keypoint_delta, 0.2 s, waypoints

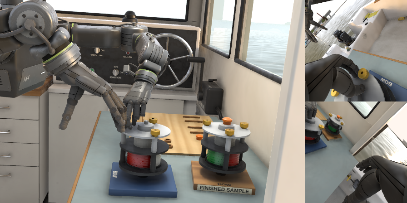R -96 200 642, 0 100 1, 97 0 23, 81, tips 13 -10 103, 18 89 104, 3 90 105, -11 90 102, -24 88 86. L -39 293 975, 0 100 1, 37 -1 93, 24, tips 13 -21 104, 20 -58 105, 5 -58 105, -8 -34 56, -17 -33 50. Base. Camera 467, 2 23 97, 100 -7 0

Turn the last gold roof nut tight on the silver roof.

R499499502500500499500499499 L464500510498500493501499502t500500500i500501500m500501500r500500499l500500500 B500500500
